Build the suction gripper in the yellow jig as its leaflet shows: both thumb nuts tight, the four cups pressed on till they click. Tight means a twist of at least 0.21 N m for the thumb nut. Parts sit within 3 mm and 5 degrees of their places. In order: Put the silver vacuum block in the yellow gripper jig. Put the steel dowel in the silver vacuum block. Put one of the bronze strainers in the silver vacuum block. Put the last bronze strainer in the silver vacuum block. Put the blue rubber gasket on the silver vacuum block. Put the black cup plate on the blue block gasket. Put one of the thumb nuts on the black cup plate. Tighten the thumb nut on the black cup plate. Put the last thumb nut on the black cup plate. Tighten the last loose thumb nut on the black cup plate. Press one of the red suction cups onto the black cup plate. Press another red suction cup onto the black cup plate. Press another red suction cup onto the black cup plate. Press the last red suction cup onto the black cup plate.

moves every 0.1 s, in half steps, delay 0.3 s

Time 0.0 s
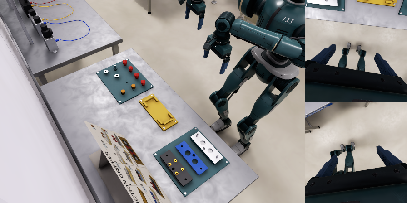C552 R555689537499600500453500588110e587624605 L570684448500600499453501588110e636638413

hold
B503499501
B511496503
B523493506
B534489509
B543486512
B551484514
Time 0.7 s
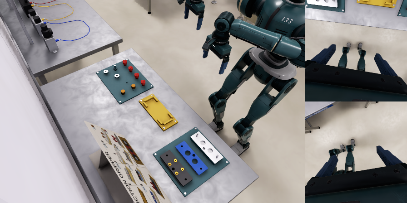C552 R553689536499600499453500588110e584624604 L568683447499600499452500588110e635638413

B557482516
B561481517
B562480518
B561481517
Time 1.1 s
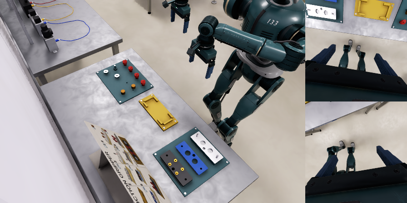C552 R532689528499600499449500586110e563624598 L550683439499600499449501586110e620638408

B559482516
B554483515
B548485514
B538488511
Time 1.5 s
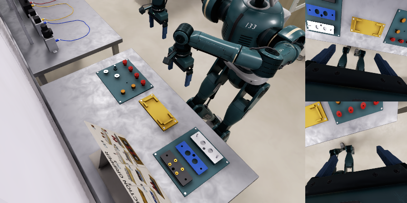C552 R503689515500600499445500583110e532624586 L527684427500600499445501583110e598638400

B529491508
B518494505
B507497502
hold
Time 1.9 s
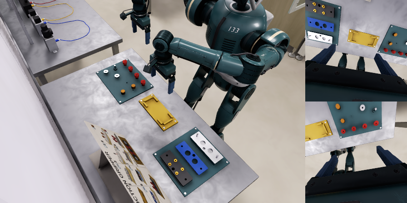C552 R483689504500600500442500581110e507624576 L510684417500600499441501581110e582638393

hold
hold
hold
hold
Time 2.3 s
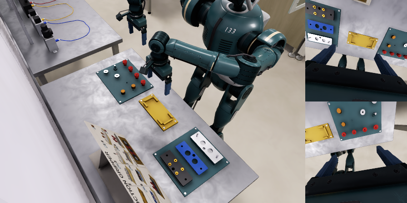C552 R481689503500600499441500581110e502624574 L508684416500600499441501581110e578638391

hold
hold
hold
hold
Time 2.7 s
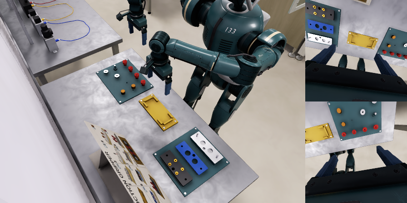C552 R481689503499600499441500581110e502624574 L508684416500600499441501581110e578638391

R496500502500502500500
R488498510498504502500
R479494521498508504500
R467492531496514504500e513510528
R457492543496520506500e515514536
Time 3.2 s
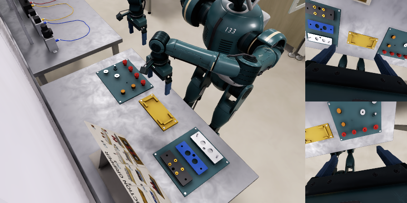C552 R480689503499600499442500581110e502624574 L508684416500600499441501581110e578638391

R452494553494524506500e517522544
R448498564494526506500e519530547
R444502572494528506500e519538549
R446510576492530504500e517548550
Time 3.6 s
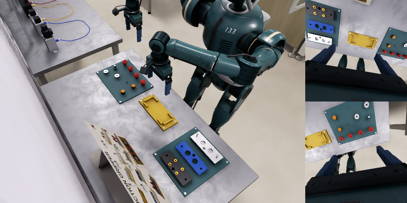C552 R474688509496600497450501587110e504627580 L508684416500600499441501581110e578638391

R450520579492530502500e517556548
R454534577492530500500e513566544
R458546569494528496500
R466558557494524494500e503576526
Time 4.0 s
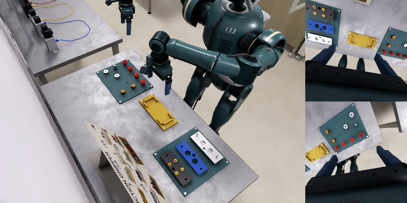C552 R462688524491599492469505595110e508635591 L508684416500600499441500581110e578638391

R471568543494522494500e496584516
R475574525496518492500e488586506
R478576507498512490500
R484574486500506490500e471580479
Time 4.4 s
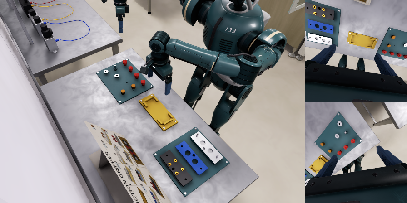C552 R453698539492599488489511599110e510651599 L508684416500600499441501581110e578638391

R485572472502504492500e469574469
R485562458504500494500e465562459
R487554450506496494500e463548453
R488542444508492498500e462538449
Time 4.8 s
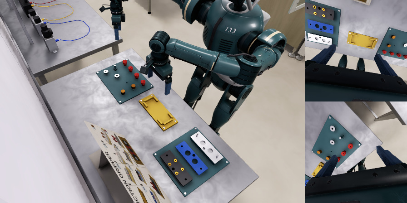C552 R448714541498599486500514599110e506669597 L508684416500600499441501581110e578638391

R488532444508492500500e464528449
R488524446508492502500e469516453
R489516450510492502500e473512455
R491510456508492504500e477508461
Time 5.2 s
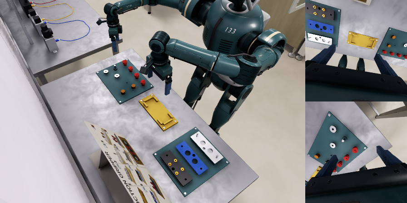C552 R445726531503599490498510599110e498680587 L508684416500600499441501581110e578638391

R493506464506494504500e481504467
R493502474506494504500e485504472
R495500482e489502480
R498500490502498502500e496498492
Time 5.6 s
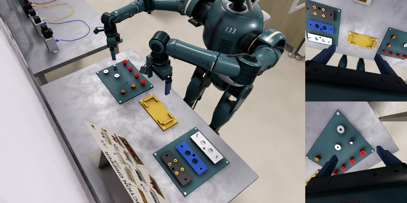C552 R443730520502600497492503600110e492683577 L508684416500600499441501581110e578638391

hold
hold
hold
R500506500500498500487 L510510494500492500500
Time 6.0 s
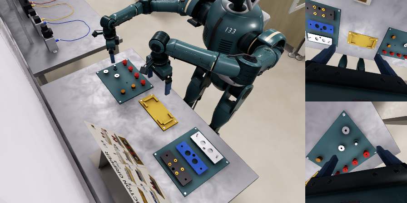C552 R442730515500600500489500599110e490684573 L508684416500600499441501581110e578638391

R500512502500496500473 L522522487500484500494
R502516500 L537538477500472500500
R500516500500496500473 L549552467500462500489
R500514500500496500500 L563566458500452500500
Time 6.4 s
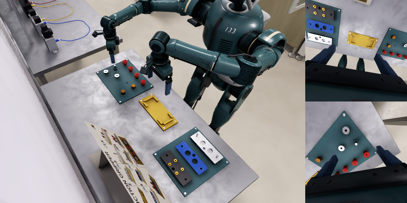C552 R442731515500600500488500599106e490684573 L508684416500600499439501579110e579638390

R500514500500496500477 L573574454500446500494
R500516500500496500500 L577578452500442500500
R500516500500494500482 L577578452502442500494
R500516500 L577580454502442498500e577528468
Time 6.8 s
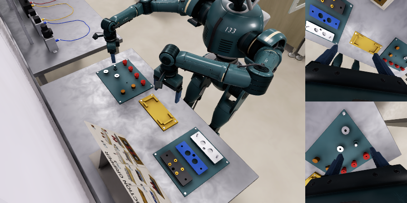C552 R442734516500600500485500599071e490684573 L519695409500600499420500560099e589642382

R500516500500496500483 L577580454500442498495e573524476
R500516500500496500500 L577578452500442500500
R500514500500496500500 L577578452500442500494
L577578452500442498500
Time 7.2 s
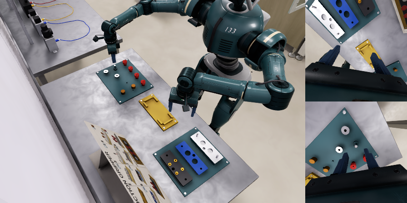C552 R442737516500600500482500598044e491685573 L535713399500600500402500521087e605649373

L575576454500444498497
L567568458500452500500
L557558464498458500500
L539540475498470500500
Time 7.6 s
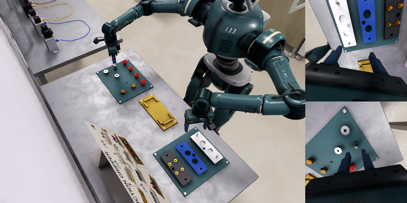C552 R442740515500600500479500598030e491686573 L552730388500600500403500477076e622657369

L526526483500482500500
L512512492500490500500
L504504496500496498497
L500500500500500498497
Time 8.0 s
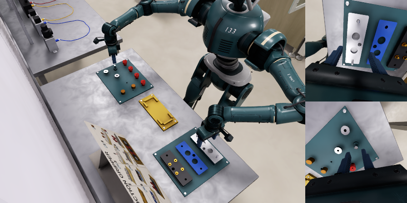C552 R442740515500600500479500598030e491686573 L564742381500600500415500448073e634662369

hold
hold
hold
L498514502500498502500
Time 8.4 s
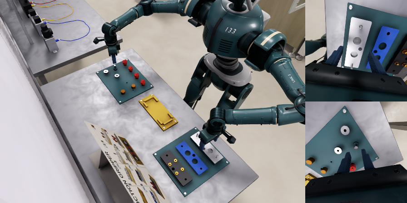C552 R442740516500600500479500598030e491686573 L565744380500600500417500444070e635663369

L498530504
L500540504500496500500e486506498
L500540502
L500536502
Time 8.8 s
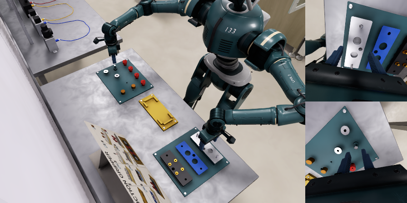C552 R442740516500600500479500598030e491686573 L565746380500600500417500444070e635663369

L500530502
L500518500500500502500
hold
hold
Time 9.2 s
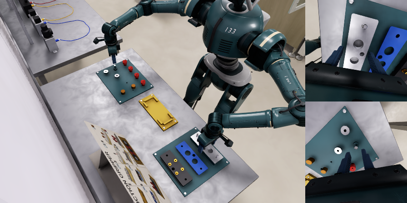C552 R442740516500600500479500598030e491686573 L565754381500600500418500442070e632666369

L500498500500500500473
hold
hold
hold
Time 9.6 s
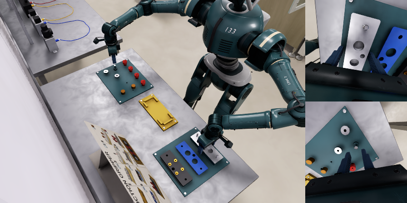C552 R442740516500600500479500598030e491686573 L565756381499600500418500442070e631666369

hold
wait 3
R500516500 L500480500
R500534500 L498460502
R500542500 L486442510
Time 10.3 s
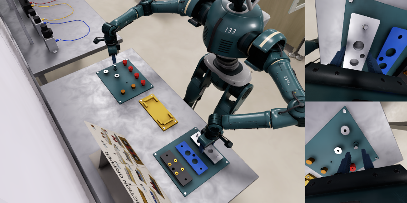C552 R442740516500600500479500598030e491686573 L565756381499600500418500442056e631666369

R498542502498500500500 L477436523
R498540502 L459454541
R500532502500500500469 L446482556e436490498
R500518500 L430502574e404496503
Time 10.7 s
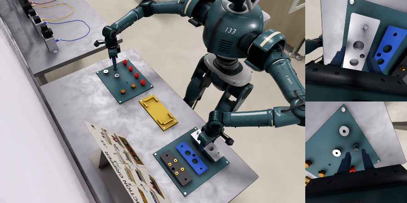C552 R442746515500600500479500598030e491688573 L564749381500600500418500442056e633664369

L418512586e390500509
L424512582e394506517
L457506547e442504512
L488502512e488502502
